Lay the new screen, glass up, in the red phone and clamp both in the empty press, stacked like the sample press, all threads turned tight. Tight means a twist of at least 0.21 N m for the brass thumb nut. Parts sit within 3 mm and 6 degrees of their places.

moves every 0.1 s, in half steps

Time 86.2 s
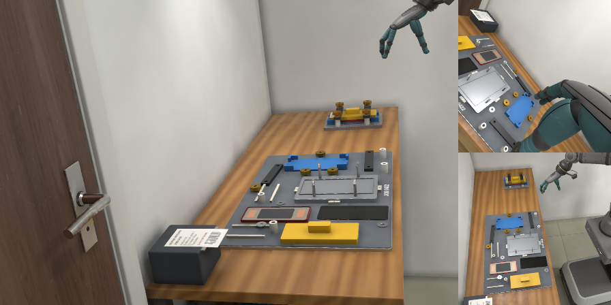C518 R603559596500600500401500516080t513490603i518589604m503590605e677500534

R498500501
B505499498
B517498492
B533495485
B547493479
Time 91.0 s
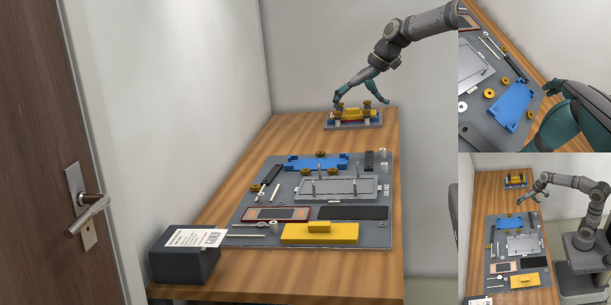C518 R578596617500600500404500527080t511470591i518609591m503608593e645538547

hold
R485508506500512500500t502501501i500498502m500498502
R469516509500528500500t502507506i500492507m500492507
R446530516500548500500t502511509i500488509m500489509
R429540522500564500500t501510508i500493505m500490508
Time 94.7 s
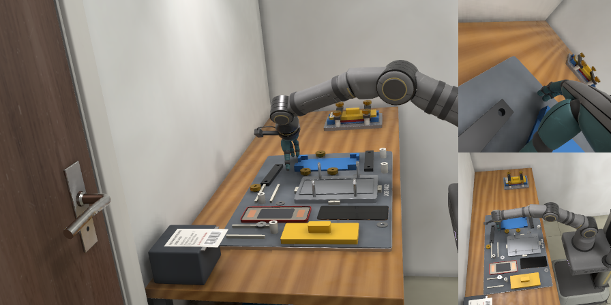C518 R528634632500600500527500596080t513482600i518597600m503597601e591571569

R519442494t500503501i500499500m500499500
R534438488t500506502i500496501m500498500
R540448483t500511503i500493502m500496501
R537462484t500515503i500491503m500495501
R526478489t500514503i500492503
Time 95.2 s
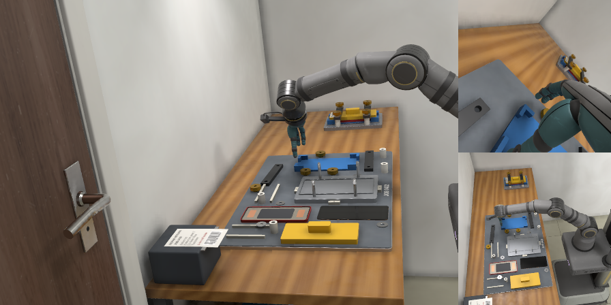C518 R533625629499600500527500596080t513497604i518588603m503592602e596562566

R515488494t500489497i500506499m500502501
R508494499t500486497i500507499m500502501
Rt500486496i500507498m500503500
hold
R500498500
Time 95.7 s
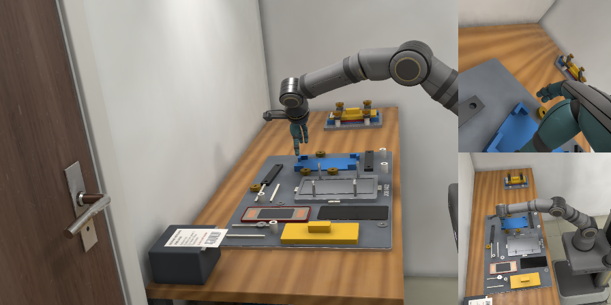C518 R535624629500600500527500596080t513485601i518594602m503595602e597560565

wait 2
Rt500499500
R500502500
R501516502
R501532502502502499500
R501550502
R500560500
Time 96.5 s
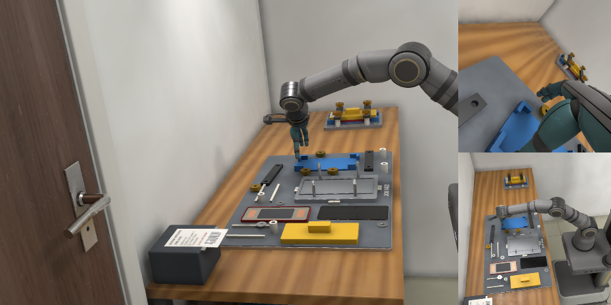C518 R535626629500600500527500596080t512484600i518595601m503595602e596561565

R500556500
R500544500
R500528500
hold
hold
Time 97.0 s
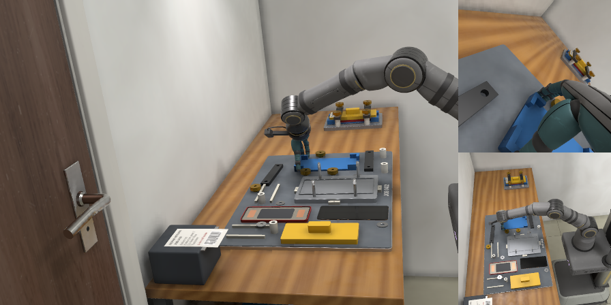C518 R535635629500600501528499596080t512484600i518595601m503595602e595564565

R501500502
hold
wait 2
Rt500504502i500496502m500498501
Rt500506503i500494503m500495503
Ri500494503
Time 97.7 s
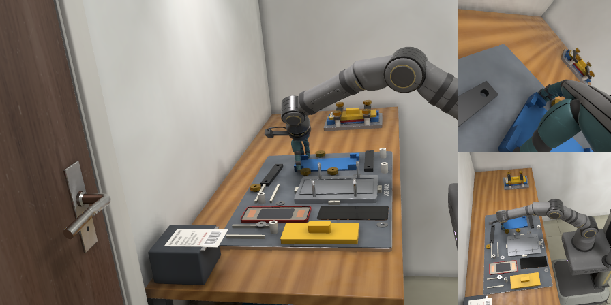C518 R535635629500600501528499596080t512486602i518592603m503592604e595564565

R500500500t500502500i500499500m500495502
Rm500495501
Rm500495500
Rt500507502i500493502m500499500
Rt501519505i500486505m500496501
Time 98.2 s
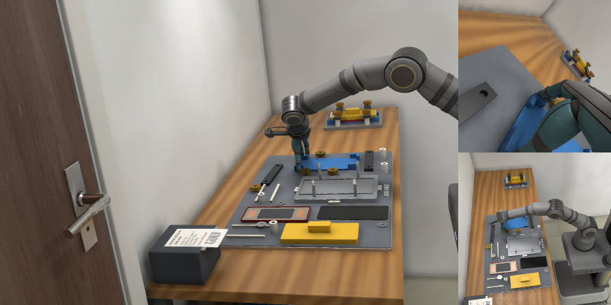C518 R535635629500600501528499596080t512487601i518592603m503589605e595564565

Rt501531504i499478505m500491501
Rt501535504i499476505m500489501
R500500500m500489501
R500494500
R500486500
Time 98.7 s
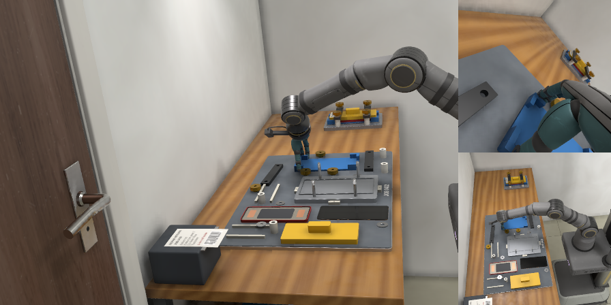C518 R535635629500600501528499596080t512488603i518591604m503589605e595564565

R500468500
R499450494
R498434470
R496424441499500498500e525464476
R496416410500498496500
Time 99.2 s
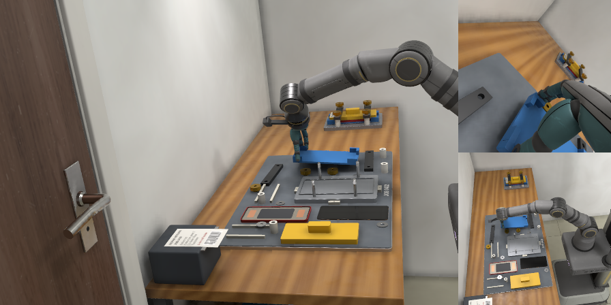C518 R534625624500600501528499596080t512488603i517591604m504589605e597560563

R495416387
R496436367501498493500
R495462355501500493500
R494488348501500493500
R494504348501500493500
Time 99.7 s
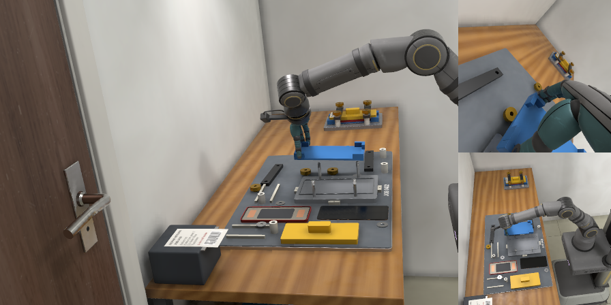C518 R533616598503600502527497596080t512488603i518591604m504589605e602553553

R495520365501500493500
R495532391
R496540430500500496500
R500540463
R501530487
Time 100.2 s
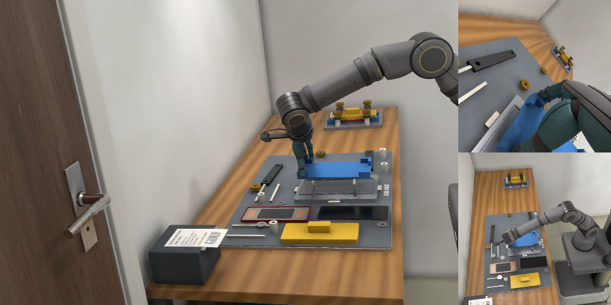C518 R533622581506600503527495596080t512488603i518591604m504589605e601553547

R501520497
hold
hold
hold
hold
hold
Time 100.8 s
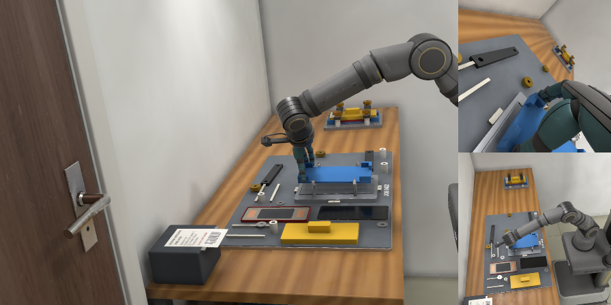C518 R533624580506600503527495596080t512488603i518591604m504589605e600554546

hold
hold
R501498502
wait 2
R502502504
R502506504
R502512504
R502516504
R503522501
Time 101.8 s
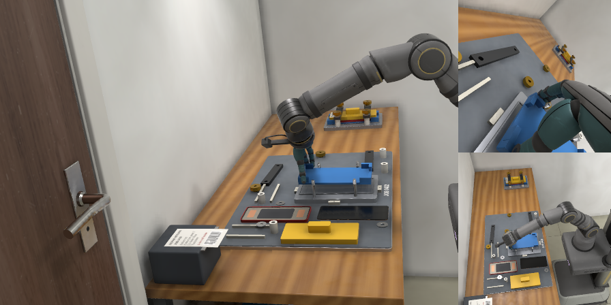C518 R533625581506600503527495596080t512488603i518591604m504589605e600554547

R503526501
R500526500
R500522500
R500516500
R501512497497502499500t501533503i500477505m499488501
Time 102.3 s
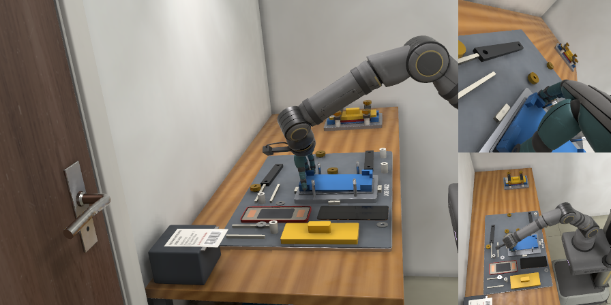C518 R533630581506600503527495596080t512488603i517591604m504589605e599555546

R502508499496502500500
R501506502493502499500
R502506504493500499500
R499506503493498499500
R501504502495498498500
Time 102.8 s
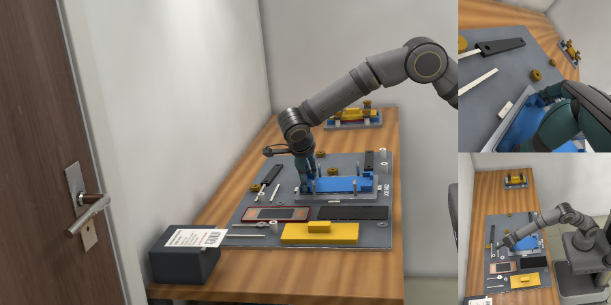C518 R533631581507600499527499596080t513488603i518591603m503589605e598556547

hold
R501500502
hold
hold
Rt500516504i500489504m500494501
Rt501500500i500499500m500499500
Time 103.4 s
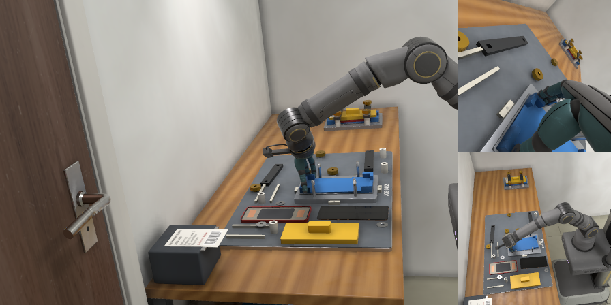C518 R533632581508600498527500596080t513488602i518591603m503589606e598556547

Rt500499500i500501500m500501500
Ri500502499m500502499
Rt499500500i500503499m500503499
Rt500499500i500503498m500503498
Rt500495497i500505496m500506496
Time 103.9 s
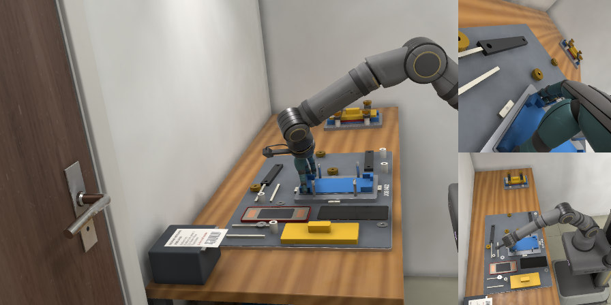C518 R533632581508600498527500596080t513485602i518595602m503592604e598556547

Ri500503498m500504497
Rt500498498i500501498m500502499
Rt500501500i500500499
Rt500502501
Rt500502501i500502498
Ri500503497
Ri501503497
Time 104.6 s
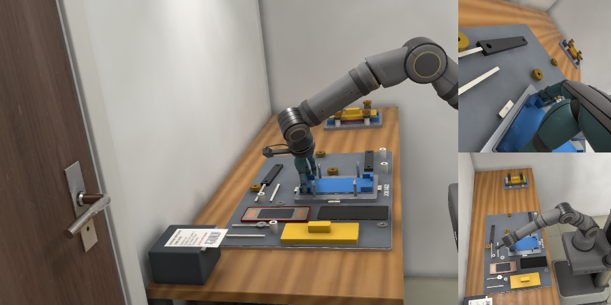C518 R533632581508600498527500596080t513483600i517593603m503595602e598556547

R500486500i501504496
R500462500i500502498
R497438499500490500500i500501500
R492424492500472500500i500499501
R487432484500448500500
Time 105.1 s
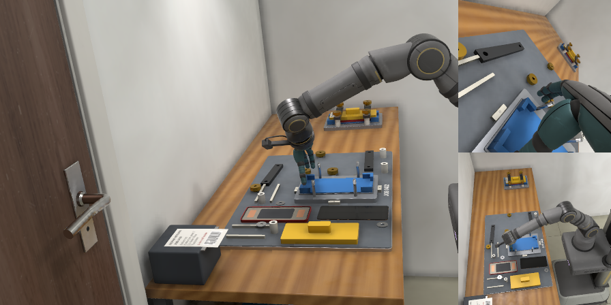C518 R533626580508600498525500597080t513484600i518596600m503595602e600553547

R480454474499422503500
R477476466499404503500
R474490463499394503500
R474496463499392503500
R474498463499390503500
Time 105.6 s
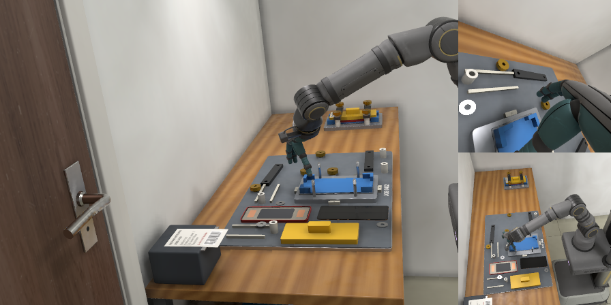C518 R529619574506600502464500593080t513484600i518595601m503595602e612546547

R474500463499390503500
R473500462497390503500
R473500462497390503500
R472498464497390503500
R472498466496388502500
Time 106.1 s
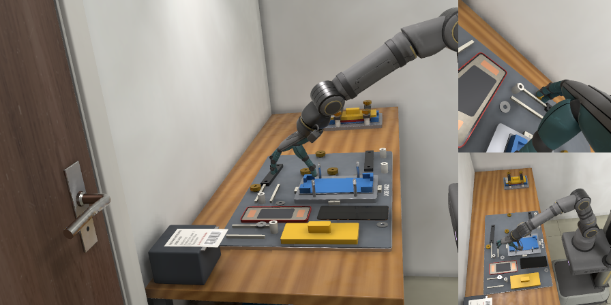C518 R524619567503600504411501545080t513484600i518595601m503595602e619542550

R471498467496388502500
R471498467496390502500e485522582
R470500465496390502500
R470502465494388502500
R470506465494388501500
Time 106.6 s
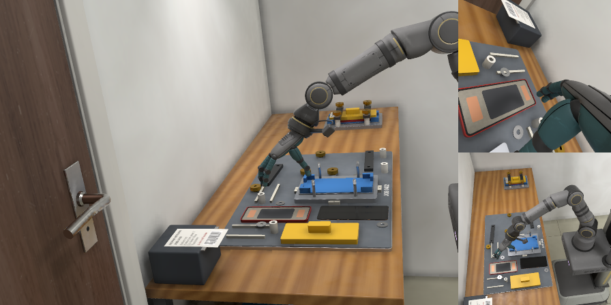C518 R518620560501600504404502474080t513484600i518595601m503595602e616546564

R470512465494388501500
R470516465494388501500
R472520466496392500500
R474520470496400500500
R480518474497418499500
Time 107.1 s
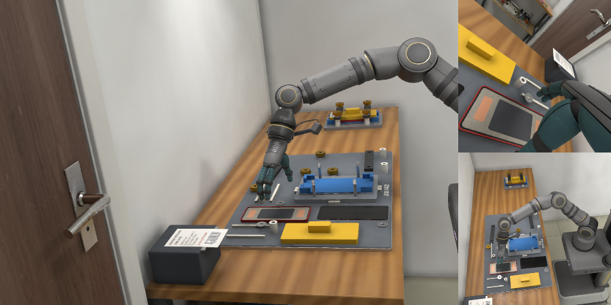C518 R513622553499600501440501420080t513484600i518595601m503595602e602563577

R486516482499438498500
R491510489499460498500
R495506493499476498500
hold
hold
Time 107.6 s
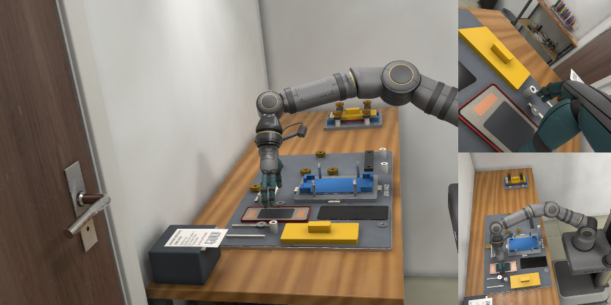C518 R510625550500600500473500404080t513484600i518595601m503595602e592574575

hold
hold
R500508500t500503502i500498501m500497502
R499520498t500505503i500496503m500495503
R499536498t500506503m500495503
R500546500i500495503m500496502
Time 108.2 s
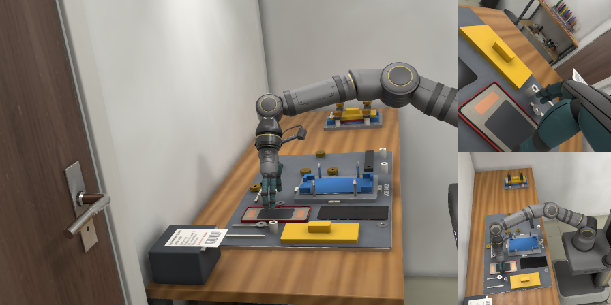C518 R510627550500600500473500404080t513488603i518592603m503591605e592575575

R500548500t500507502m500498500
R501546502t500501500i500498501m500499500
R500538500
R501528502
hold
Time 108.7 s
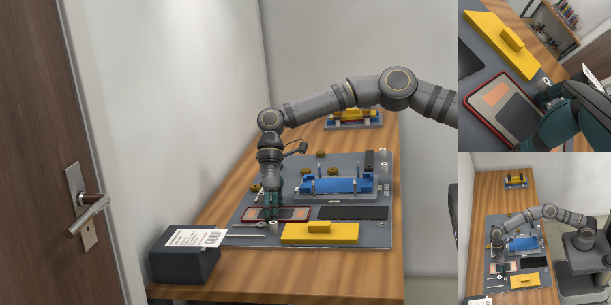C518 R510636550500600500473500404080t513491603i518589604m503589605e591577577

hold
R500506500
hold
hold
Rt500510501i500495501m500495500
R500506500502500499500m500496500
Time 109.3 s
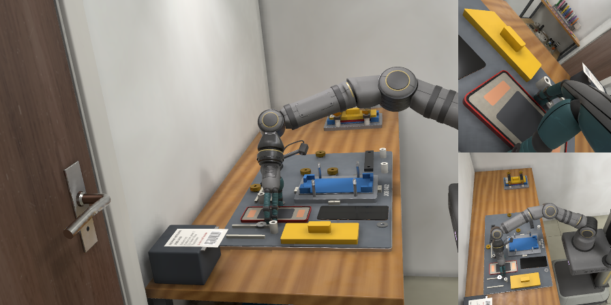C518 R510636550500600499473499404080t513494604i518586605m503589604e591577577

Rt500509501i500496501
R501504502t500502501i500495500m500493501
Ri500495500m500498501
Rm500497501
Rt500501500i500501500m500493501
hold
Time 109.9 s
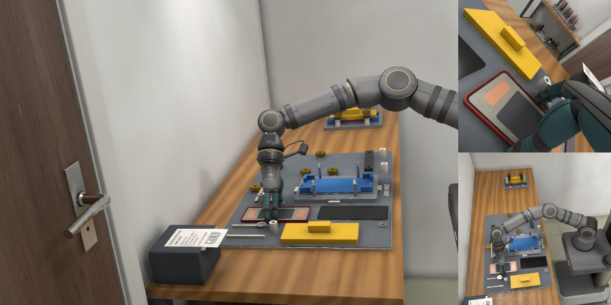C518 R510636550500600499473499404077t513496604i518582605m503589604e591577577

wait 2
Rt500501500
Rm500497501
Rt500510501i500494501m500495501
Rt500519501i499488501m500491501
Rt501526500i499484501m500488501
hold
Rt501525500i500484501m500489501
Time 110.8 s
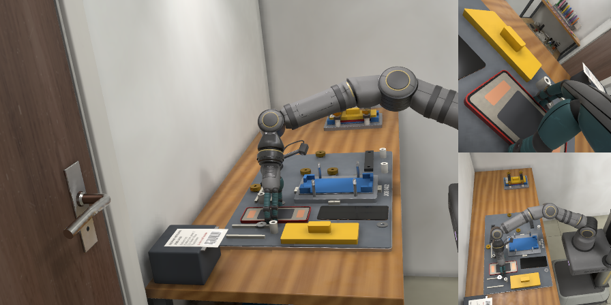C518 R510636550500600500473500404071t513500605i518582605m503586605e591577577

R501504502t501524499i500482501
R501502502
hold
R501500502
R502498504
R502496504
R502494504
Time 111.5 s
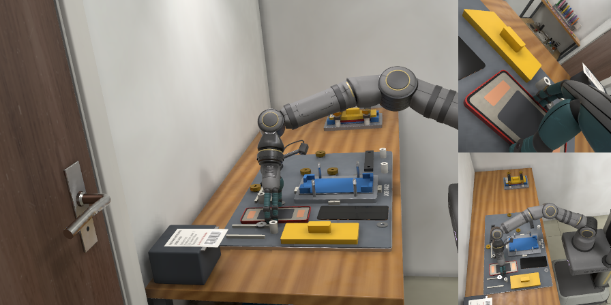C518 R510636550500600500473500404070t512500605i519582605m503584605e592577577

R501482502t503523499m500493500
R503466501
R517444508503500501500
R538426523504500500500
R565418540507500501500
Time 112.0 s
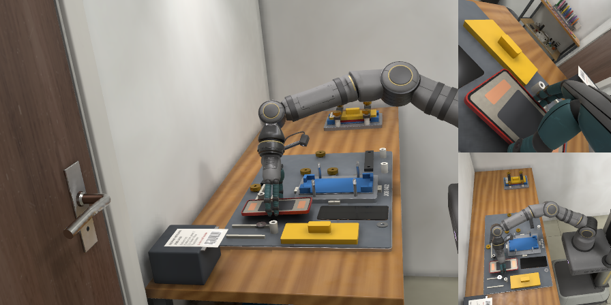C518 R512629551500600501473501404069t513500605i519582605m503583605e594573577

R589420556509500501500i498481500
R609436567511500500500
R624456576511500500500
R631474579513500499500e622424511
R634486580513500499500
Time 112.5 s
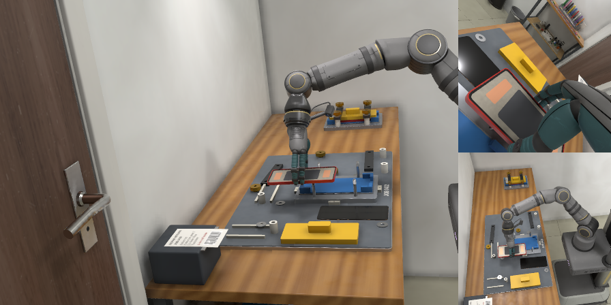C518 R529618562499600507473506404069t513500604i517581605m503583605e613557581

R625504575513500499500
R607528563511500500500
R579544547508500499500
R549548529
R526538515
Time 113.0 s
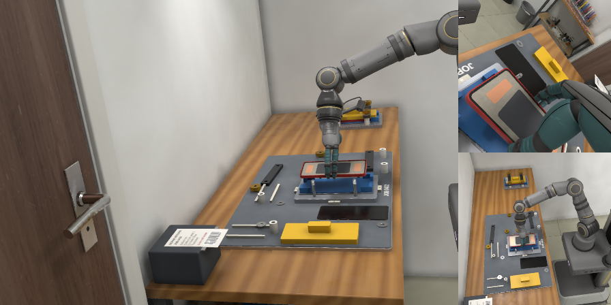C518 R551622575498599514473513405069t514500604i517581605m503583605e629549580

R512526508t500524499i500481501m501495500
hold
hold
hold
hold
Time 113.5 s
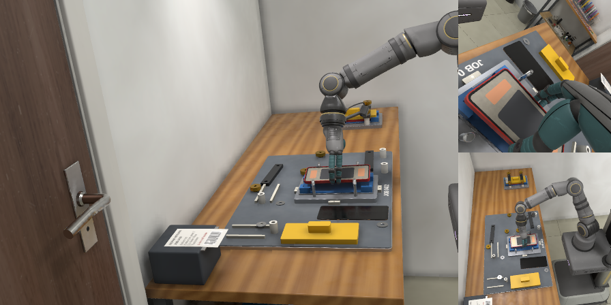C518 R552625576499599515473514405069t513500604i518582605m504583605e629549581

R500504500500502500500
R500510500
R500514500501504502500
R498514501
R497510499
